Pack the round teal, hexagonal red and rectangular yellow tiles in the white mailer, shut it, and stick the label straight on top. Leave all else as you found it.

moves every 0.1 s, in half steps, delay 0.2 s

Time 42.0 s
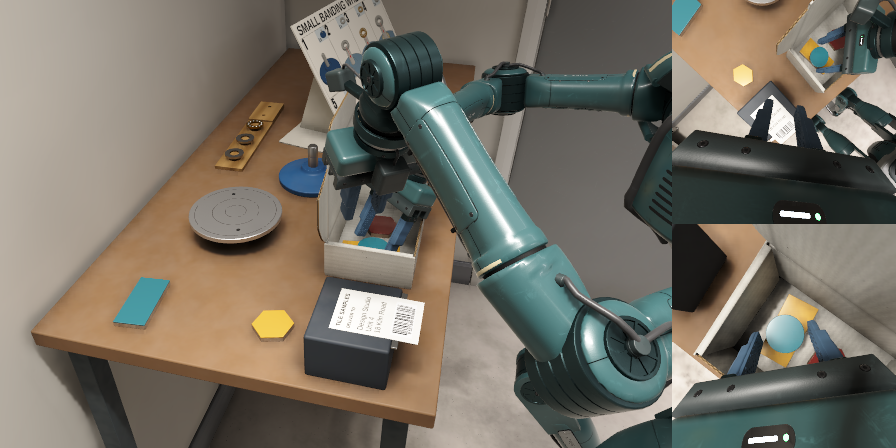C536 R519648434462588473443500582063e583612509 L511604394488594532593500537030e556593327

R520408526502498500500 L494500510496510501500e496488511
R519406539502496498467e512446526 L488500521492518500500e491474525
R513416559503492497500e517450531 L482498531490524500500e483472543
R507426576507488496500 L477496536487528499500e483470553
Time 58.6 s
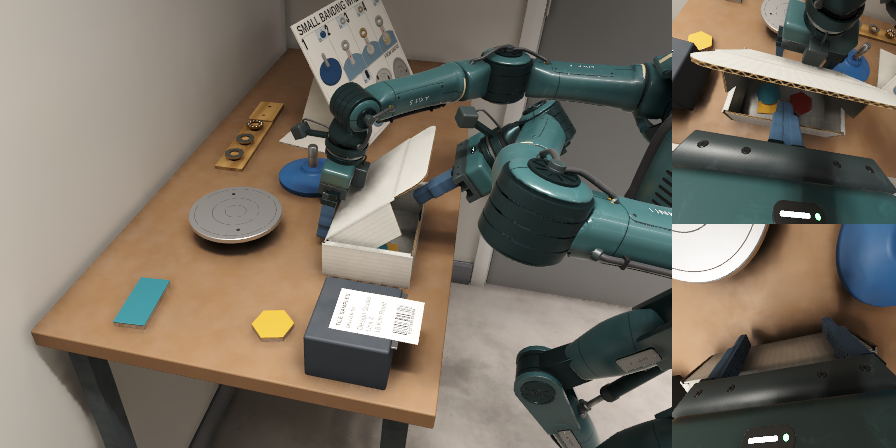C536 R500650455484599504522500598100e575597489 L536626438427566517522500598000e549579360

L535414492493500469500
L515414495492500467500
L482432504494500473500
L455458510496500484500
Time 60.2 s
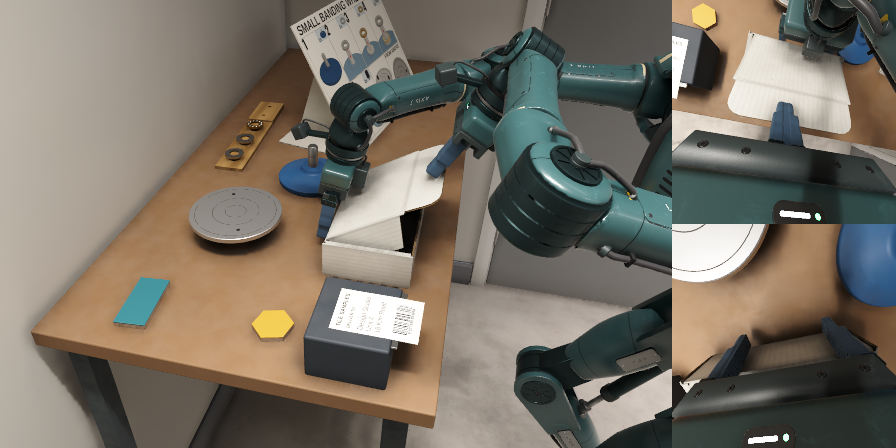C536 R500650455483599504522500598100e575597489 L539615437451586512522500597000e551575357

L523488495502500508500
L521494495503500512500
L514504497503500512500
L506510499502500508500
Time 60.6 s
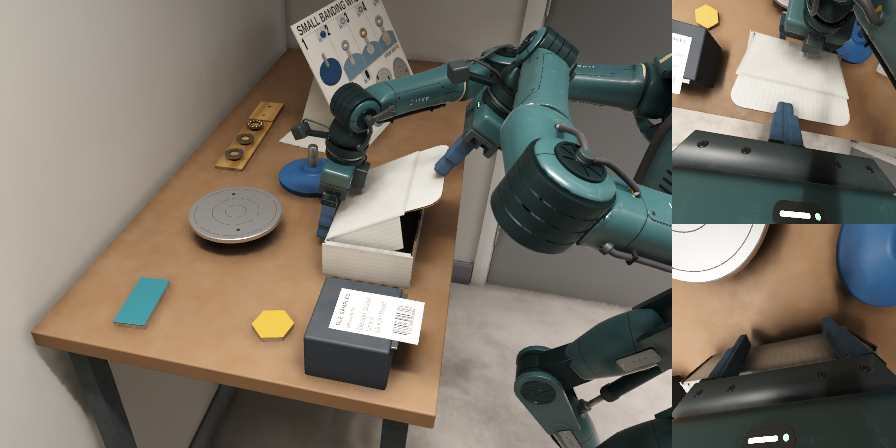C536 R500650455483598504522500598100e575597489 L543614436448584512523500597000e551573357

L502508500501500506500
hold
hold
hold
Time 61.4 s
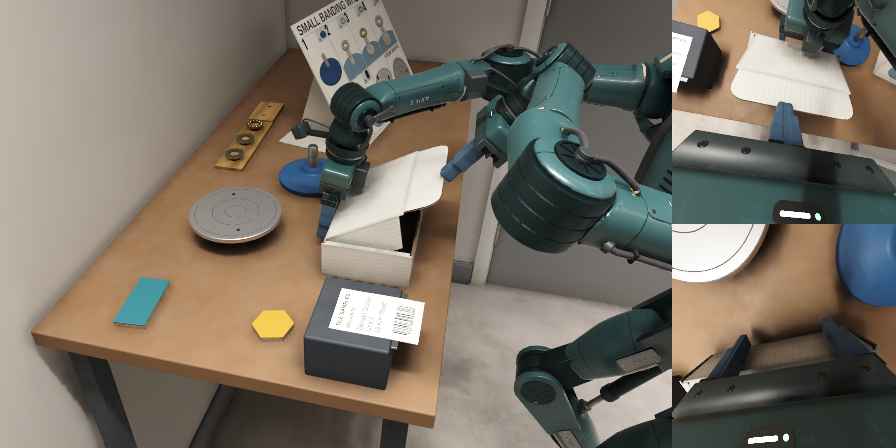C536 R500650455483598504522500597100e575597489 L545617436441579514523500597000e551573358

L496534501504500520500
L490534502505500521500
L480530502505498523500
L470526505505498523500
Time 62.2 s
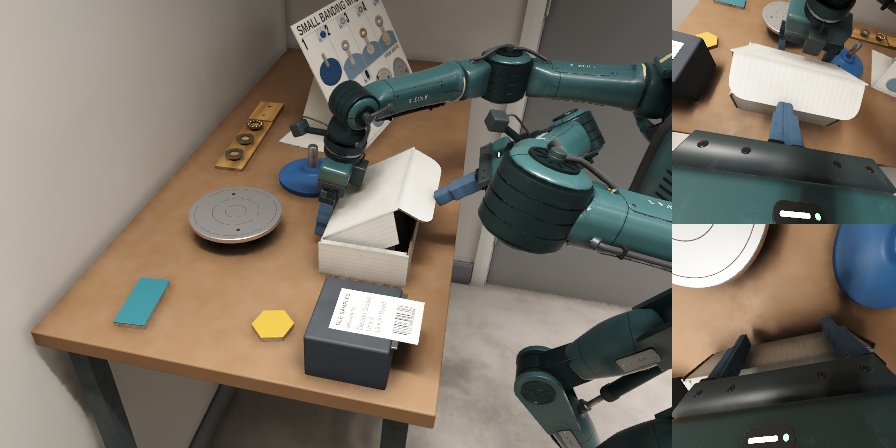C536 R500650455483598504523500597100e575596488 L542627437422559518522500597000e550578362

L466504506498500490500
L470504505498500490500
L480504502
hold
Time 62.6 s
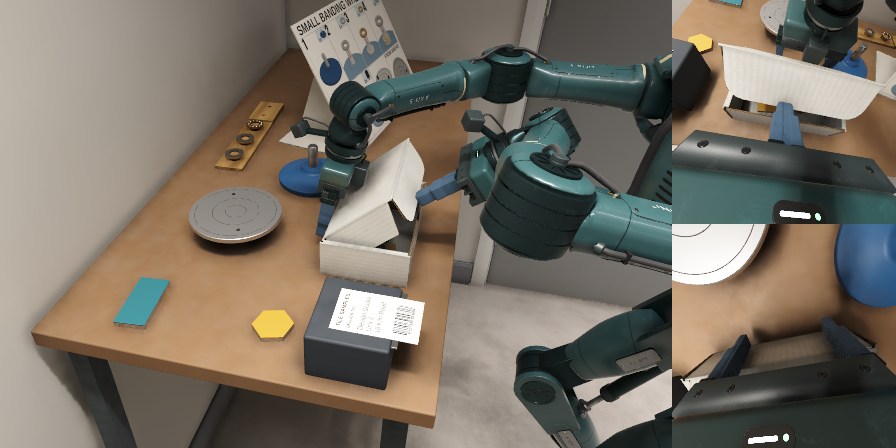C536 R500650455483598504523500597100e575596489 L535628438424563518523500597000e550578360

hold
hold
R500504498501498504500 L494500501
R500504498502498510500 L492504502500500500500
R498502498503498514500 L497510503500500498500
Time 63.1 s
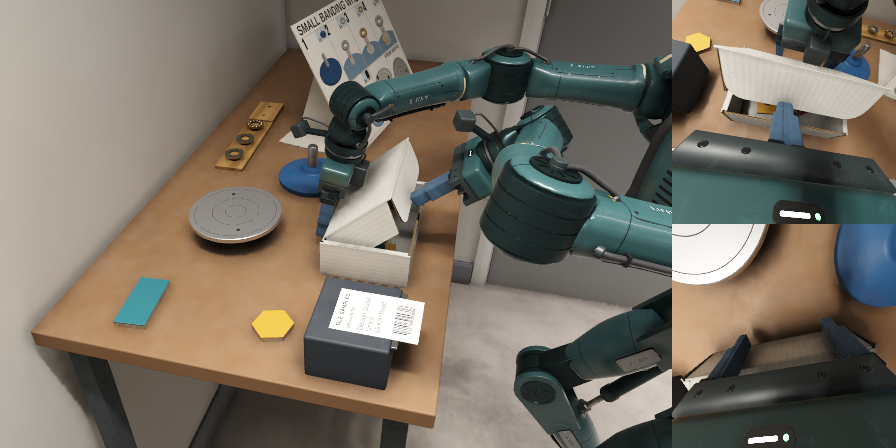C536 R500650455483599504523500597100e575596489 L534629438425564517523500597000e550579360

R496502499504498518500 L502518500499500496500
R494500499505498521500 L506524499499500496500
R494500499505498523500 L505524497499500496500
R494500499505498523500 L504522499499500496500
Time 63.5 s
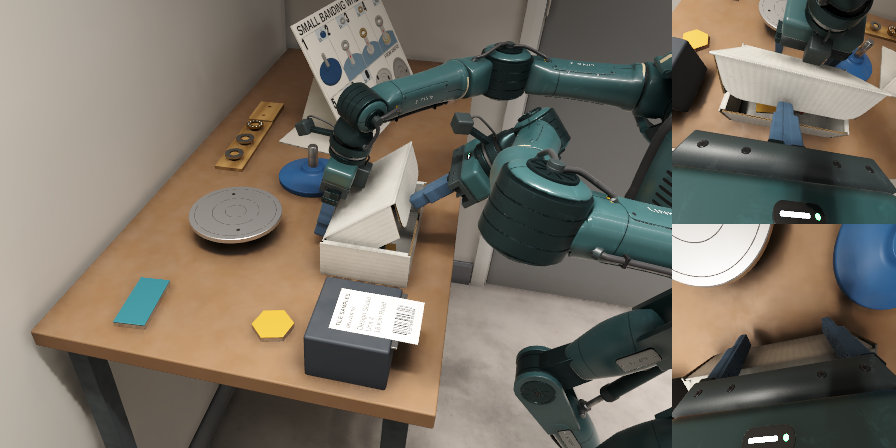C536 R499649455475597506523500597100e576596493 L534631439426565517523500597000e549580360

R494500499505498523500 L502518500499500494500
R494500499505498523500 L502510500
R494498499506498525500 L502504498501500496500
R494498499506498525500 L505500497
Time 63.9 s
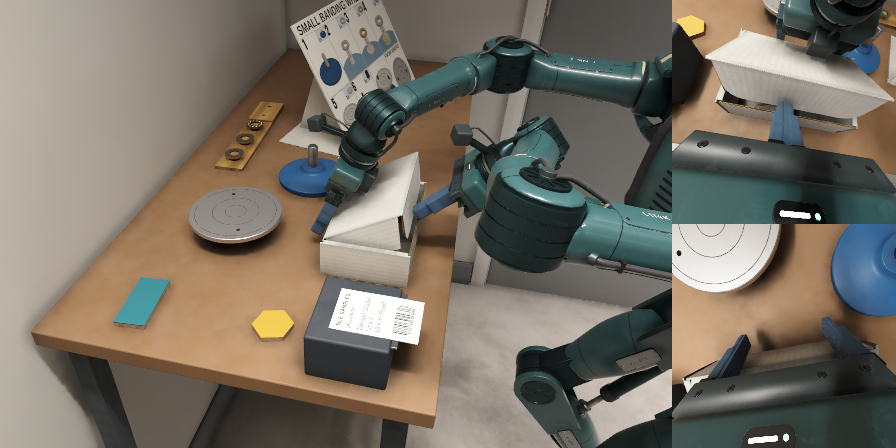C536 R498648455460591509523500597100e578595498 L536635438429568517523500597000e549583360

R496498501505498523500 L512496497
R496498501505500523500 L523490495500498498500
R494500501506500525500 L533486493497500497500
R494498501506500525500 L537482492499500494500e505480503
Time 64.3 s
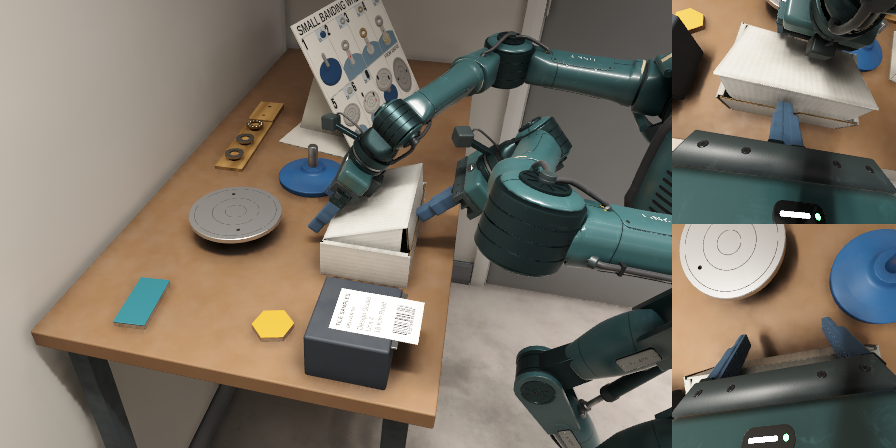C536 R496646455445582512522501598100e579595502 L537635438430569517523500597000e549583360

R496500501505498523500e504494509 L537480492498500492500
R496498501505500523500 L533480492498500490500
R496498501508500525500 L527482494498500490500
R496498501507500521500 L520486496498500490500
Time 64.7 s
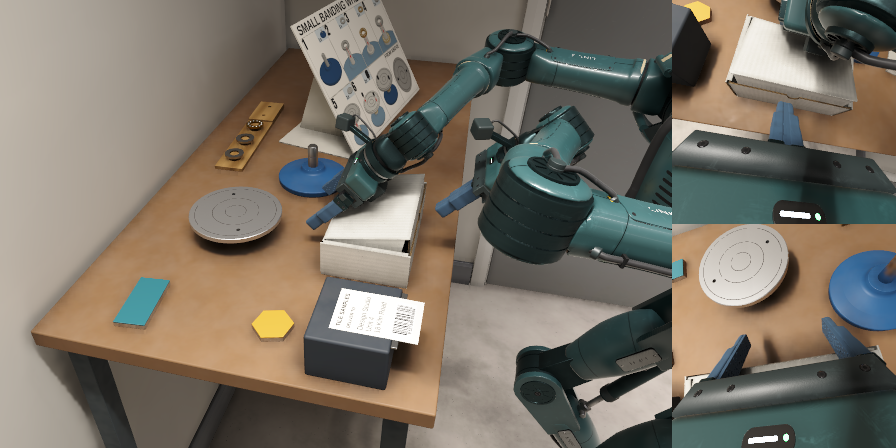C536 R495645456432571515522501598100e580594504 L545632436433572516523500597000e550579361

R498500500504500516500 L514490497498500490500
R498502500502500510500 L506494499
hold
hold
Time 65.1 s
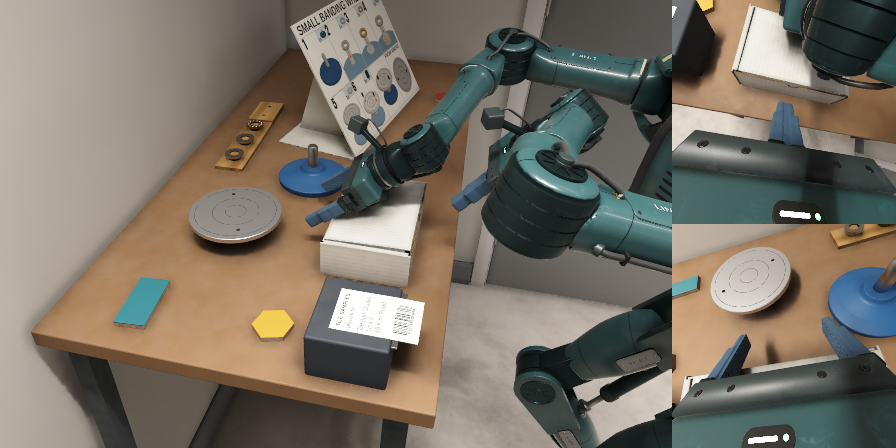C536 R494643456422561518522500598100e580594505 L550628435438577515523500597000e550577360

hold
hold
L498502500
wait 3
R498484500 L491496486495508505540
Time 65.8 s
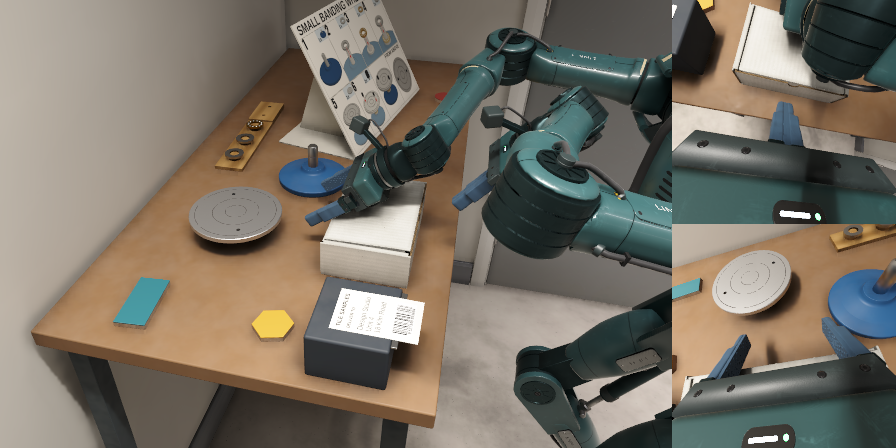C536 R494643456422560518522500598100e580594505 L550628435439578515523500597000e550577360

R500458500 L481490471492518508540
R514428497500498502500 L475484461489524513540
R530418495500494500460 L471480455487528515536
R533434501503484497460 L471482453487530515500
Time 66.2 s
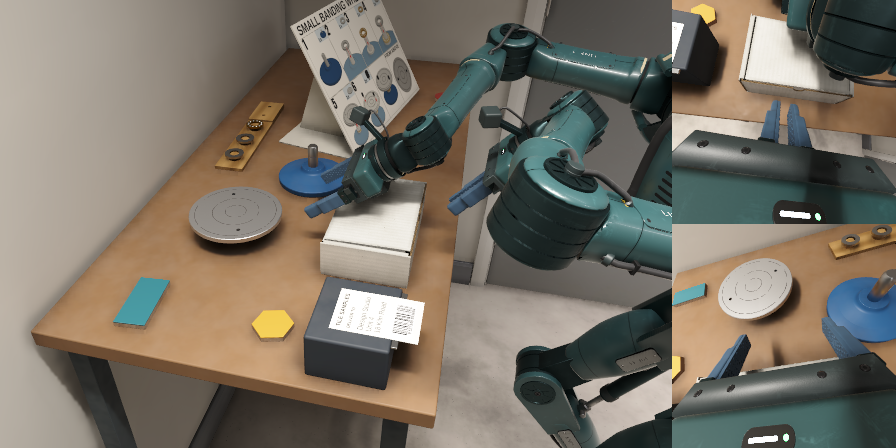C536 R495637456422559518522500598100e581592506 L547627431437576517532505595016e551577355

R528460506505472493460 L471482453487530515500
R523480509504466491460 L471482453487530515500
R519492512506464490460e532486544 L471482453487530515500e536502414
R517496511506464490460 L471482453487528515500
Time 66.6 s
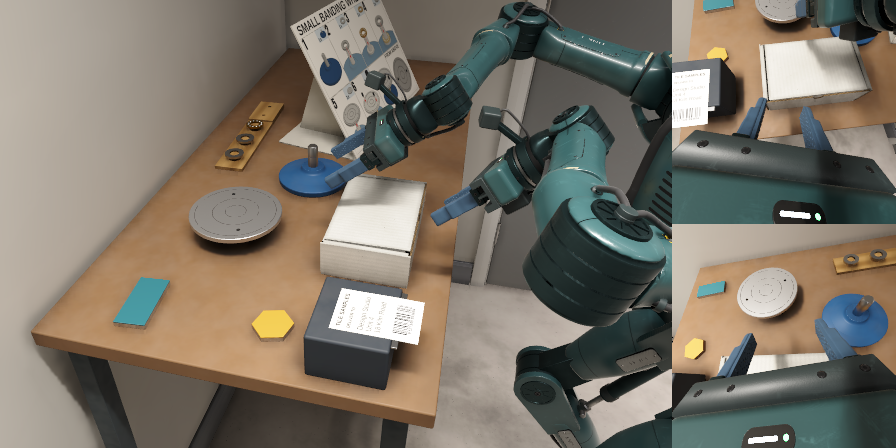C536 R501625456422562507507497600078e586585513 L541623421433570525550519584048e554576338

R519496510504464491460 L473482455487528515500
R519496510504464491460 L473484455485530516500
R519494510506466490460 L473482455485530516500
R519494512506466490463 L475484454487530515500
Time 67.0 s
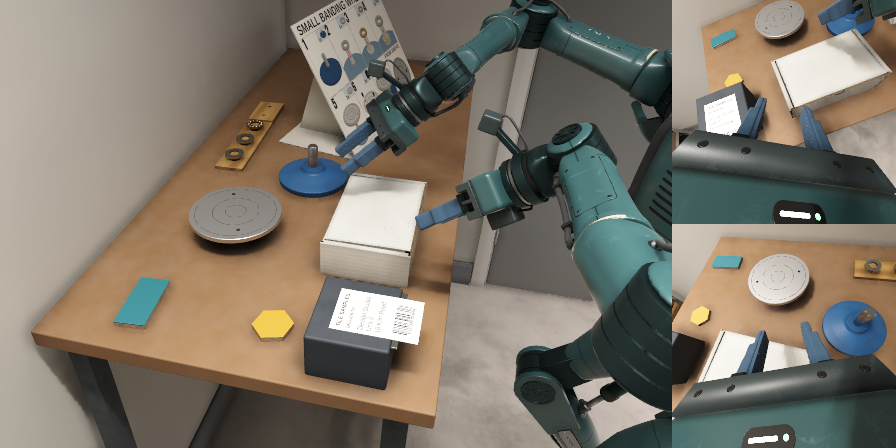C536 R505623458427567488479494598042e592583522 L535619410431565533564533569048e563578320

R519494512506464490500 L479490453487530515500
R519496512506464490500 L484494455487530515500
R519496512506464490500 L488498456487530515500
R522496514504464491500 L492502457485530516500
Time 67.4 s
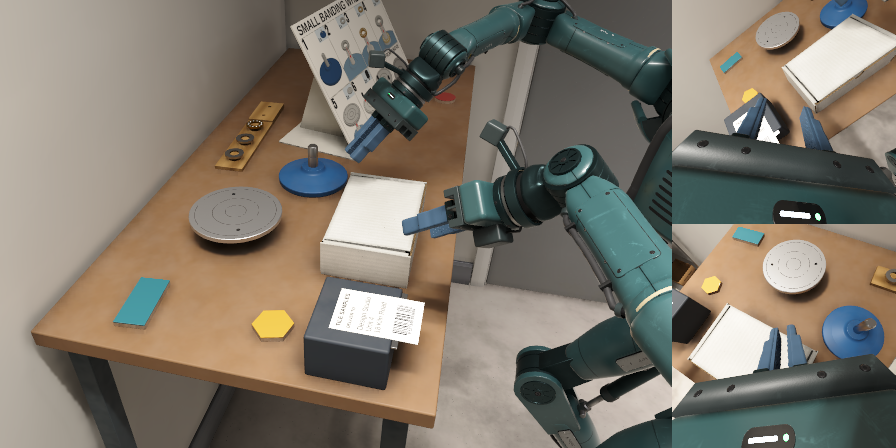C536 R510622461437572473454493588006e598583528 L530616400432560542573547549048e575584304

R522496514506464490500 L496508456485530516500
R522496514506464490500 L502512456487530515500
R523496511506464490500 L506516456487530515500
R523494513506464490500 L511518457487530517500
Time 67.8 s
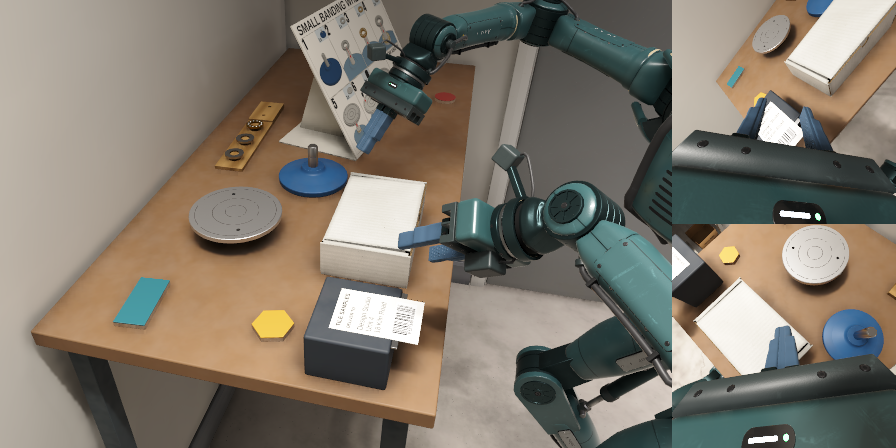C536 R514621464451578460431493572000e601585531 L529617391436557551575560527048e589591294

R522494516506464490500 L513520458487530517500
R522496516506464490500 L513522458485530516500
R522496514504464491500 L513524458485530516500
R519494512504470491500 L512520462489526513500
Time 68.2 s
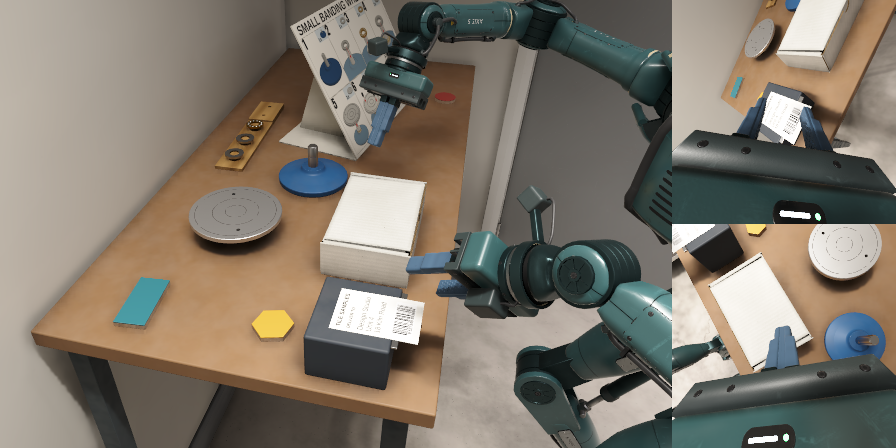C536 R519619467468582452414496551000e600587531 L531621381441555560571571504048e604599287

R515496511505476493500 L510516471490520510500e534520496
R508498506503486497500 L505508485494512508500
R502500502
R500500500500500500500
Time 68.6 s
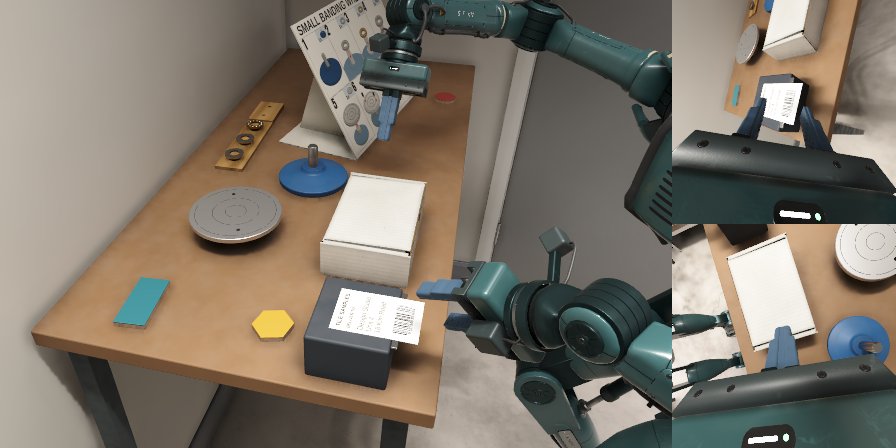C536 R523618469483585450405500532000e598587529 L533624374447555565563576487048e614603285

hold
R500500500 L500504502
L495518505500502500500
L487534513
L482538519
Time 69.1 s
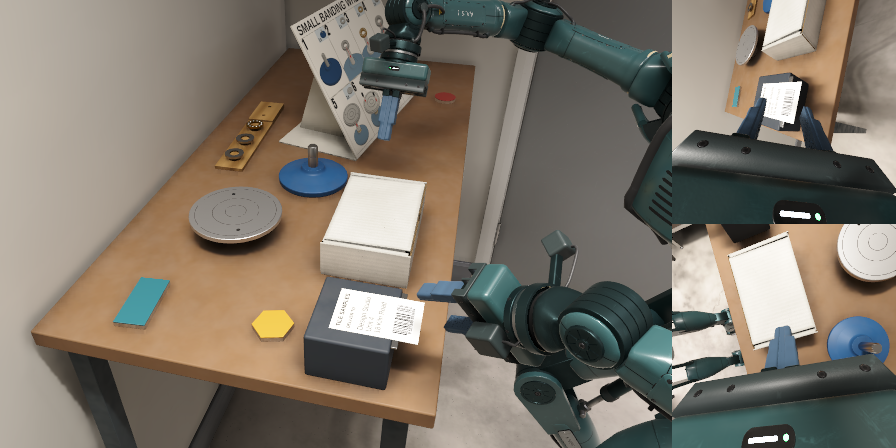C536 R523618469484585450405500531000e598587529 L533625374447555565562577486048e615604285

L480534521
L481528523
L481520523500500500461
L481500515
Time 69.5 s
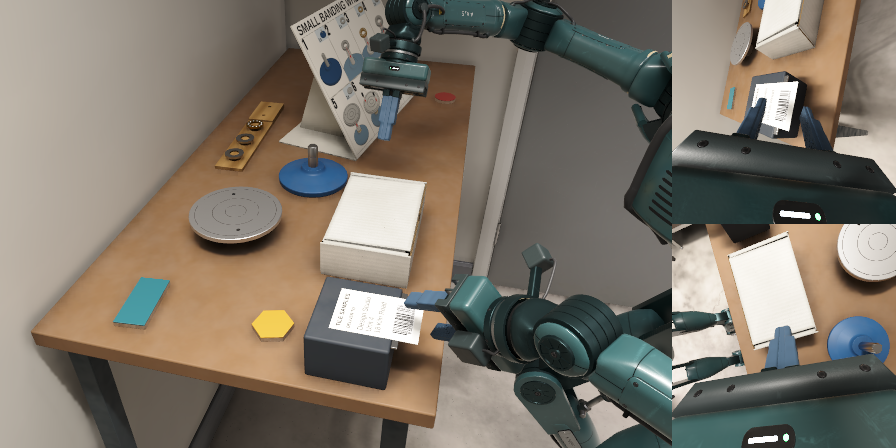C536 R523618469483585450405500531000e598587529 L530632378448555565562577485048e609602286

L483482506
L490484502
hold
hold
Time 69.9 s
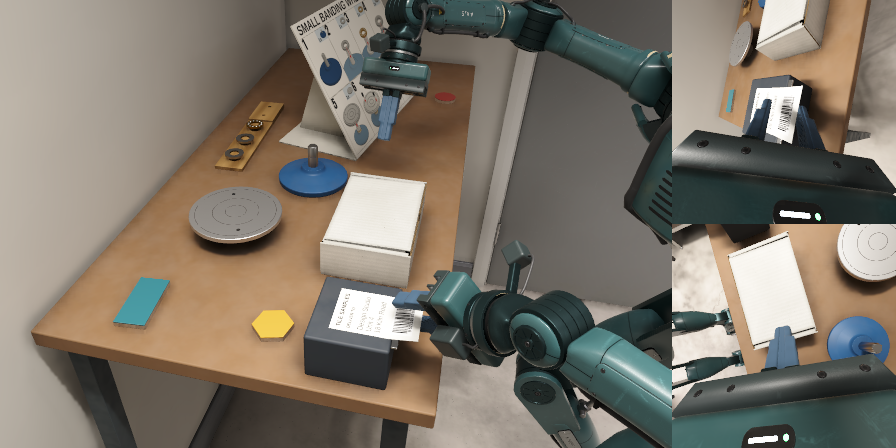C536 R523618469483585450405500531000e598587529 L526633381448555566562577485030e603599288

L500498500500500500488
hold
hold
hold
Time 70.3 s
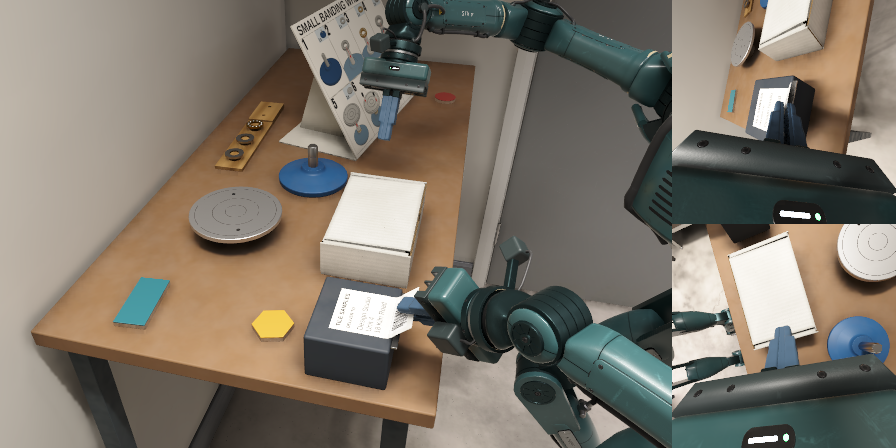C536 R523618469483585450405500531000e598587529 L526632381448555565563576485001e602599288

hold
hold
hold
L498482500
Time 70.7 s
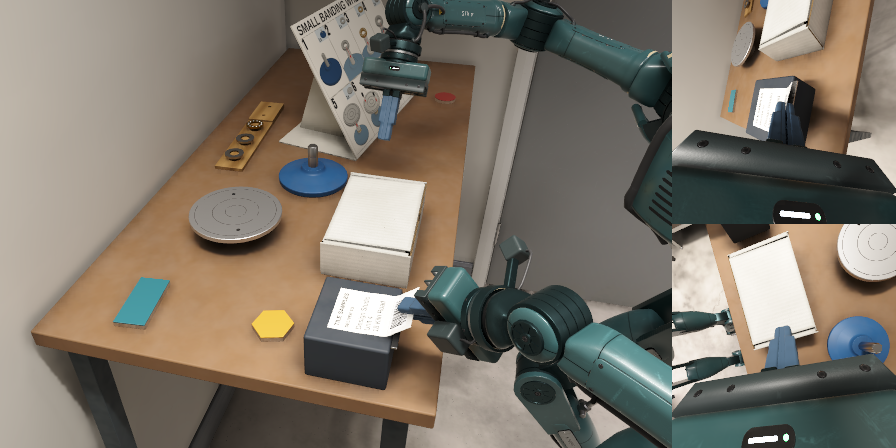C536 R523618469483585450405500531000e598587529 L525632381448555565562577485000e602599288

L496458501
L496436501
L493426506
L490426529
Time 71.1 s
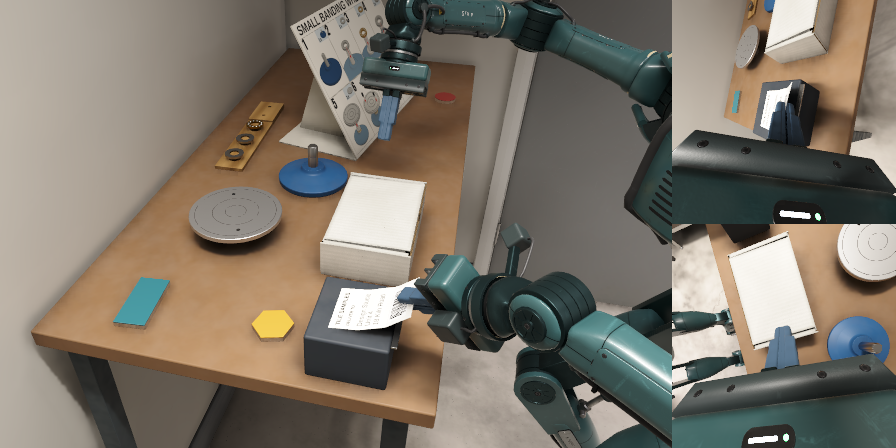C536 R523618469483585450405500531000e598587529 L525626381448555565563577485000e602599288

L488436554
L489460578500498500500e428456535
L494486594e422450546
L498498601e421450557
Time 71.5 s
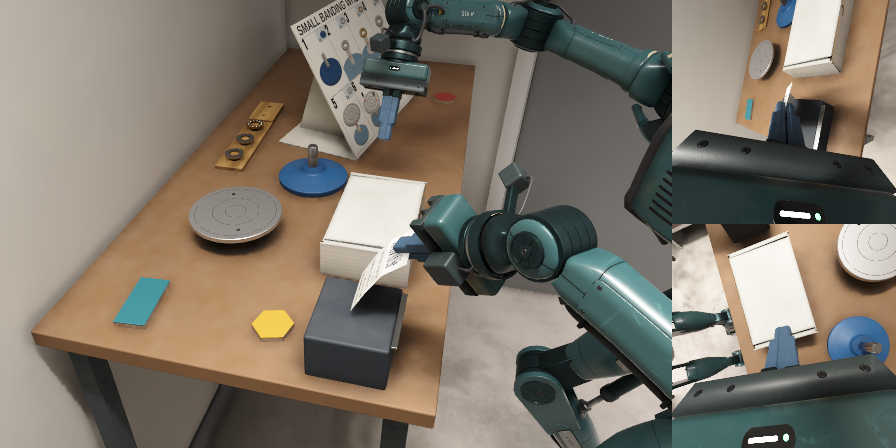C536 R523618469483585450405500531000e598587529 L523611389448555565563577485000e594594291

L501500602
L503500602500498500500
L503502602
L503502602
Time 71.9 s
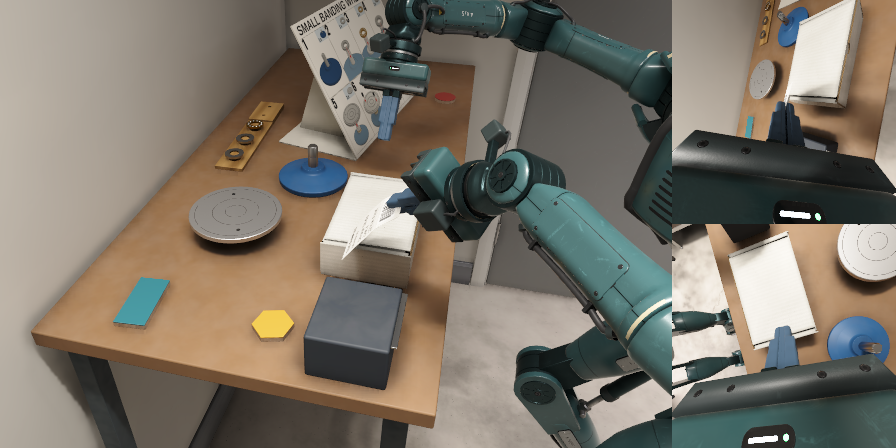C536 R523618469483585450405500531000e598587529 L522610411448555565563576485000e577584303

L500502600e440476589
L500506598e447480594
L498514591500498502500e454492588
L492526565e467508563
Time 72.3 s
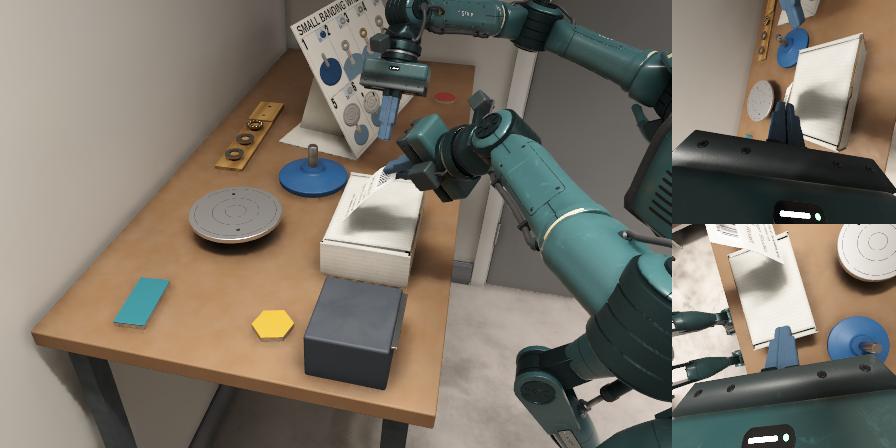C536 R523618469483585450405500531000e598587529 L523611434447556564563576486000e562578321

L490532535e481516533
L492522512
L497508503
hold
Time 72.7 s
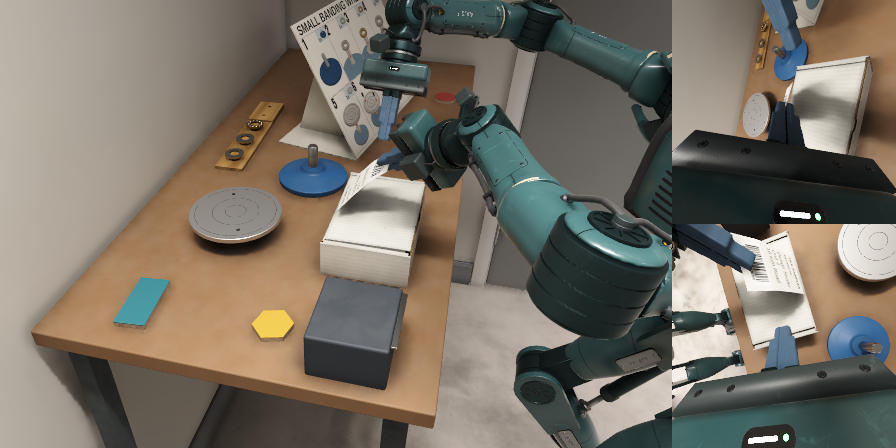C536 R523618469484585450405500531000e598587529 L521617446446555564563577487000e555578336

hold
hold
hold
L502500498
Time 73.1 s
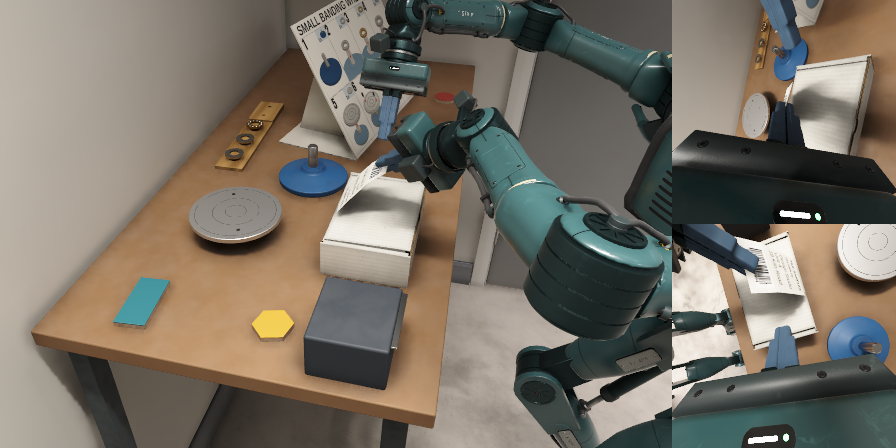C536 R523618469483585450405500531000e598587529 L521617446446555564563577487000e554579336

L502498498
hold
hold
hold
L504518499500502500500
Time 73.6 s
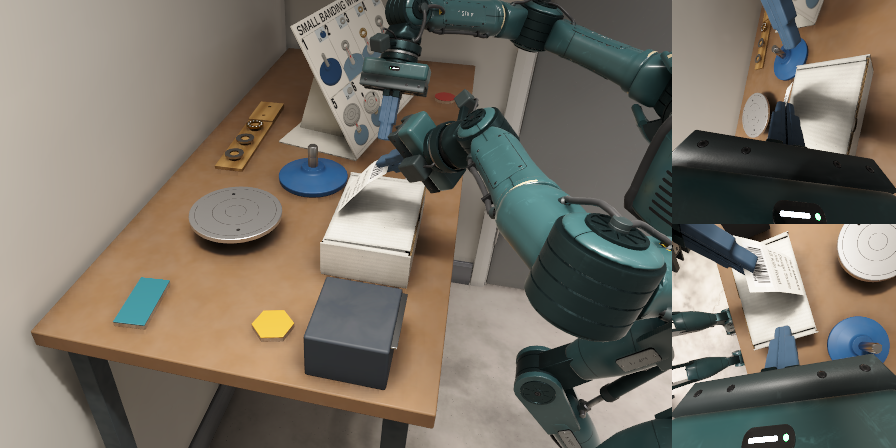C536 R523618469483585450405500531000e598587529 L521617446446555564563577487000e554579336

L510536500
L520542498
R497502497 L527538494
R489510480 L529538493
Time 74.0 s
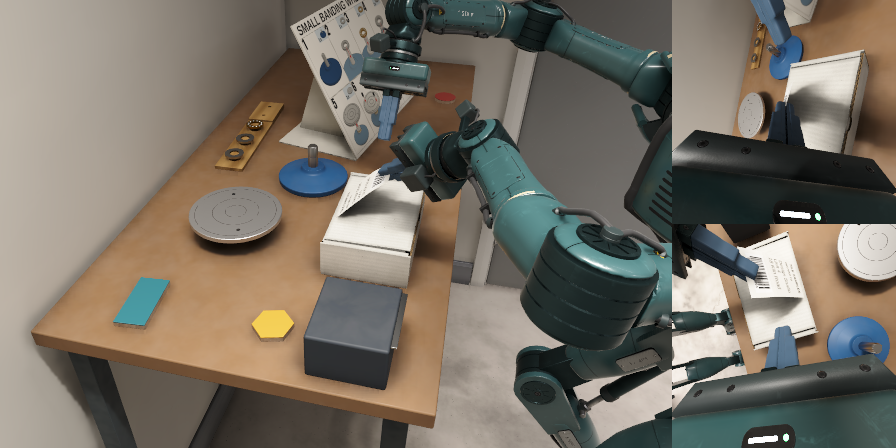C536 R523618469483585450405500531000e598587529 L522620446447555564563577486000e554581336

R481522459 L525542494
R469536435 L517544494e496524501
R462544421 L511540495e497518497
R459546419 L508522498
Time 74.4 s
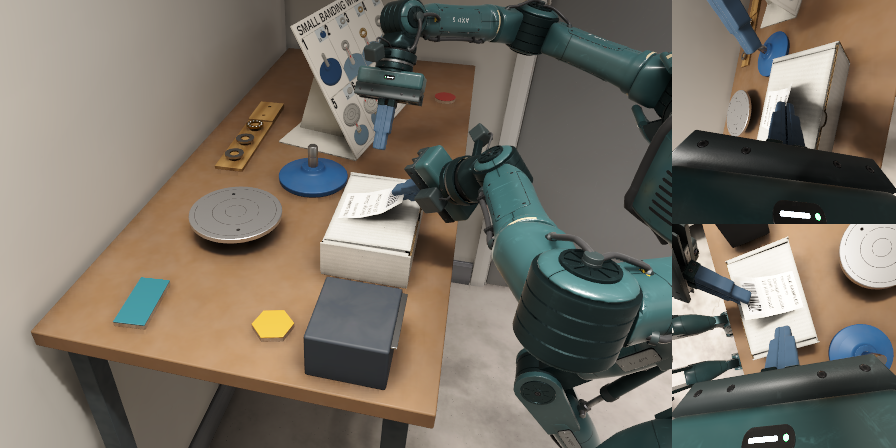C536 R520622463484585450405500531000e595588526 L528630445447555564563577486000e553587335

R463542428e458510442 L504508499
R477536452
R488534476
R496534493
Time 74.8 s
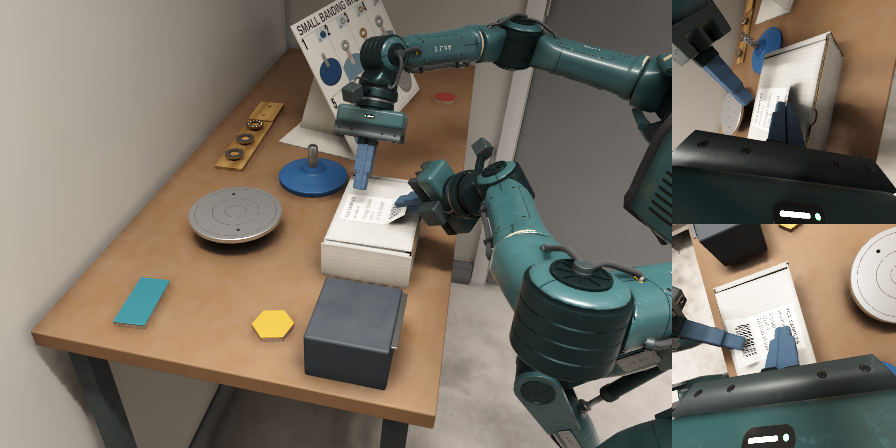C536 R512631447484585450405500531000e585591514 L529634444447555565562577486000e552590335

R499532496
R500518500
hold
hold
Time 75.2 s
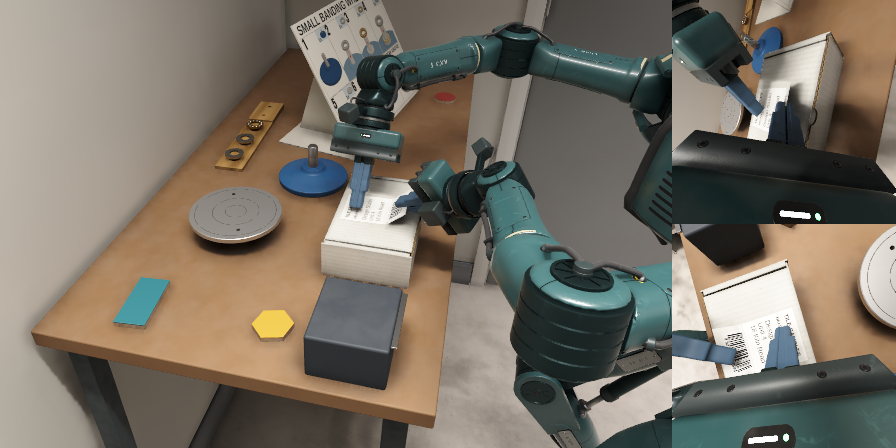C536 R511637445484585450405500531000e584594512 L530634444447555565563577486000e552590335

R506494499
R514484497
R527484494
R538498494 L498498500500500500513
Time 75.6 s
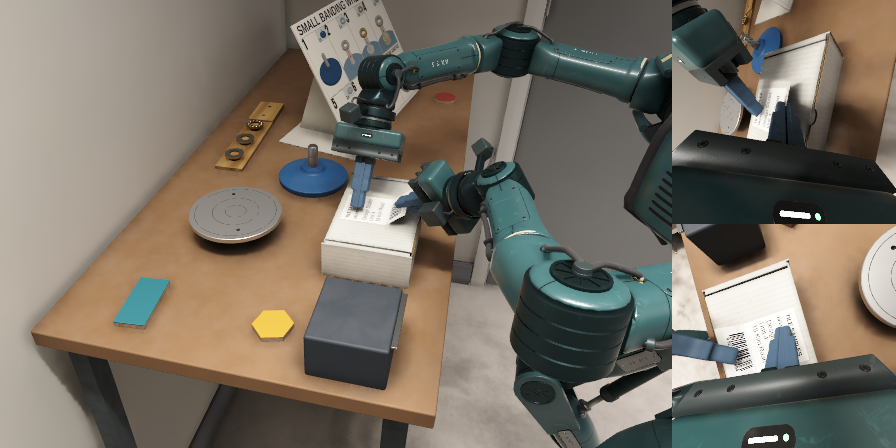C536 R512636444484585450405500531000e584594512 L530635444447555565563577486000e552590335

R528514496
R512522497 L496496501
R503516497 L494496501
R502508500 L496494501
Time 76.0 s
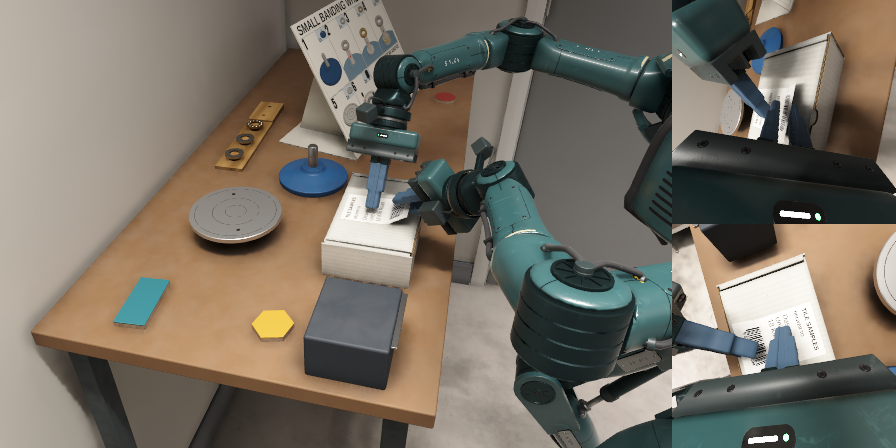C536 R518637443483585450405500532000e587593516 L529634444447555565563577486013e552590335

hold
L502498500
L513496493
L523490483500500500517
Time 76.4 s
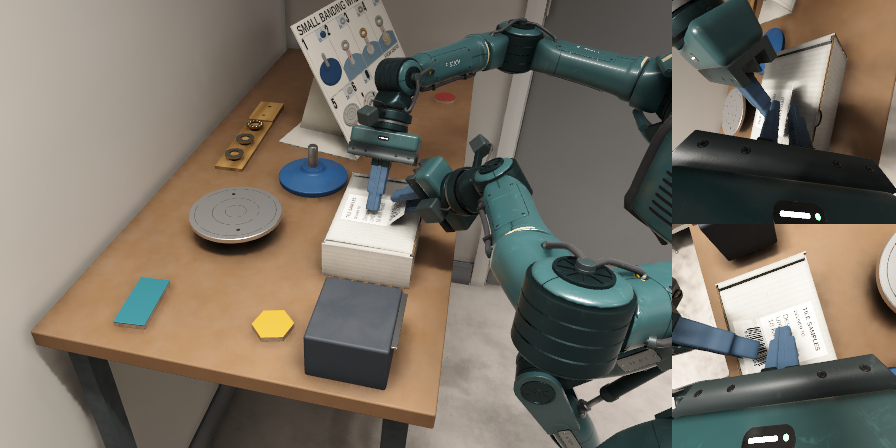C536 R518637443483585450405500532000e587593517 L529633444447555565563577486013e552589335

L517482465
R502504500 L503478450
R502490502 L488472431
R508476500 L477470417e555480416
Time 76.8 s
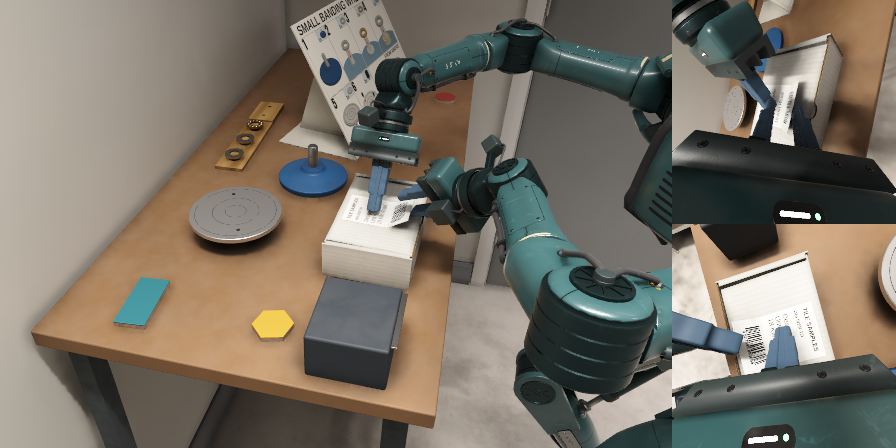C536 R518638443483585450405500531000e587593517 L532631439447555565562577486029e554588331

R531476493 L472468412
R550490487 L473470416
R547506489 L476478432
R533514493 L481482451
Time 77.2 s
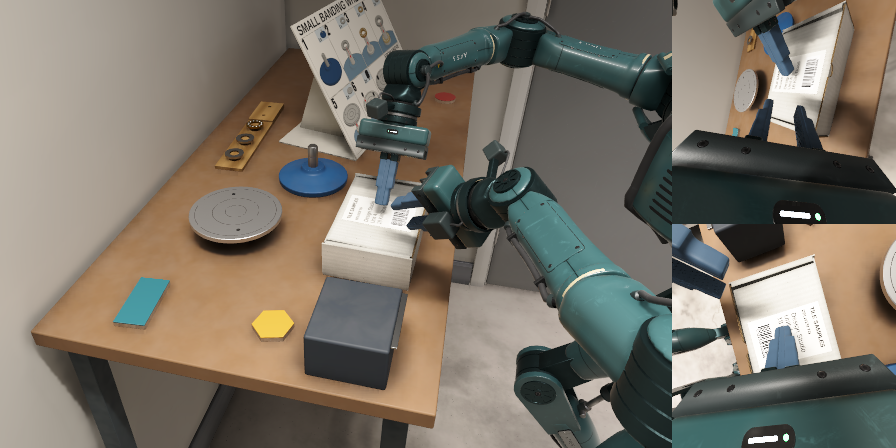C536 R523634442483585450405500531000e588591518 L527624421447555565562577486030e565585314

R518522496 L490490476
R506524499
R500516500 L500502500
hold
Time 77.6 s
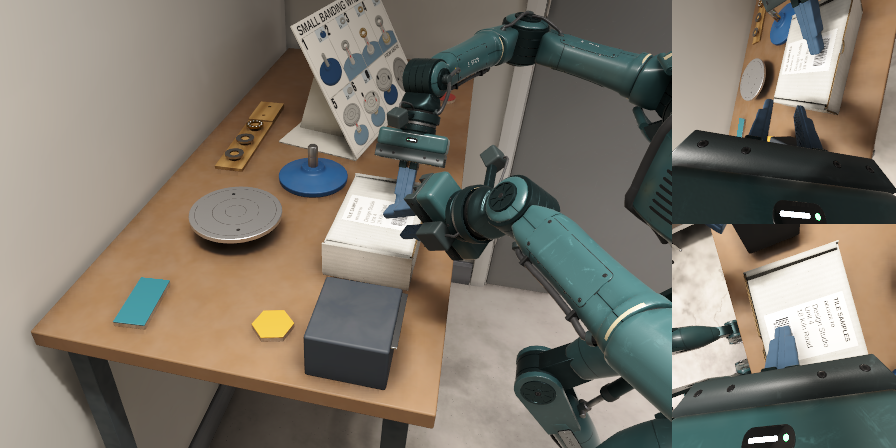C536 R529637441483585450405500532000e591592522 L524620412447555565562577486030e574586305

R500506500
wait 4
L498502500
hold
hold
hold
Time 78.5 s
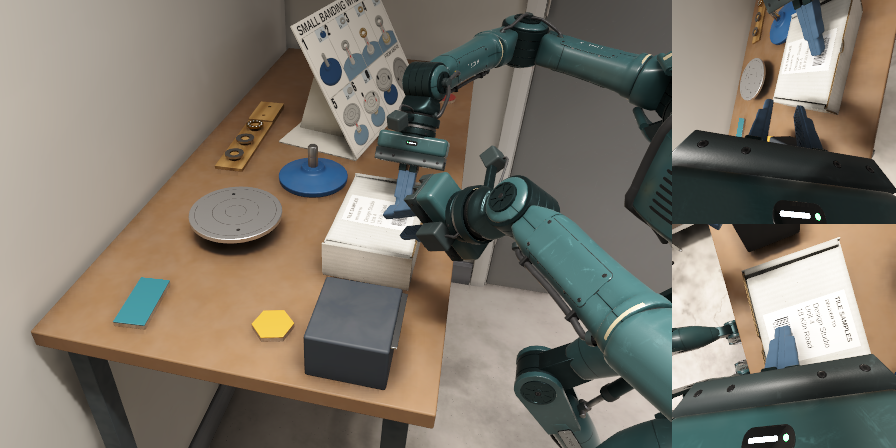C536 R529638441483585450405500532000e591592522 L524621412447555565563577486030e574586305

R500488500
R503468503500500500530
R517448519
R535444537
R547450553
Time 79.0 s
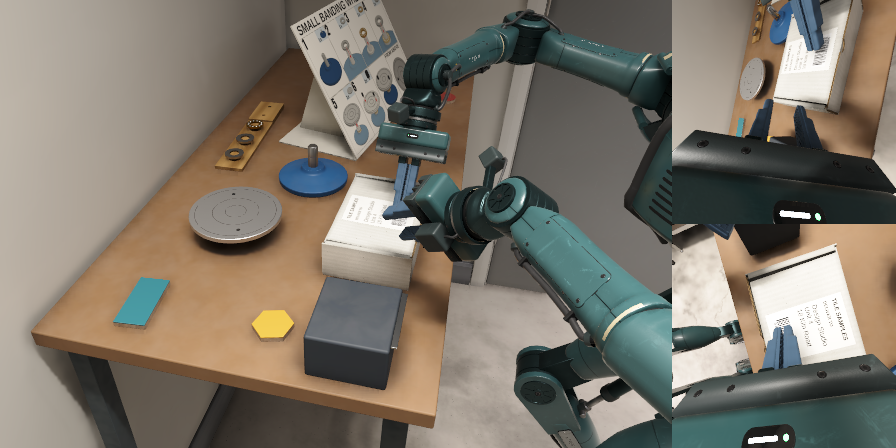C536 R530634441483585450405500532007e591591522 L524621412447555565563577486030e574586305

R554458558e556478549
R556462559
R554464556
R541472544
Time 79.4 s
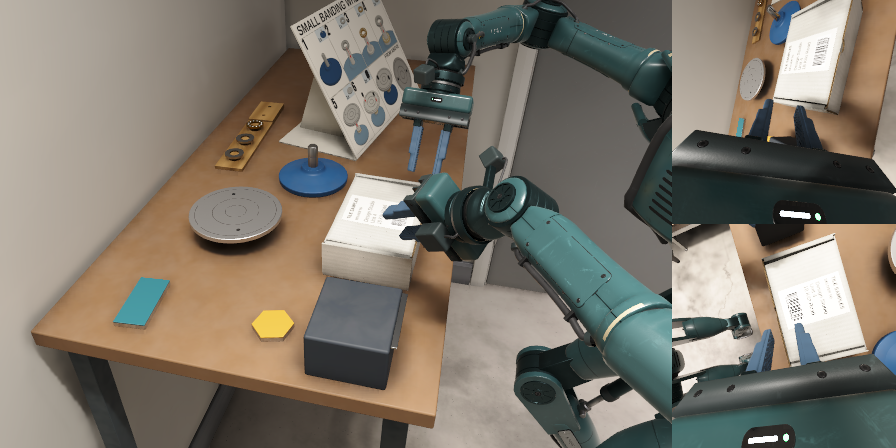C536 R539624451483585450405500532030e601586531 L524621412447555565563577486030e574586305

R527482531
R514490515
R505496505
hold
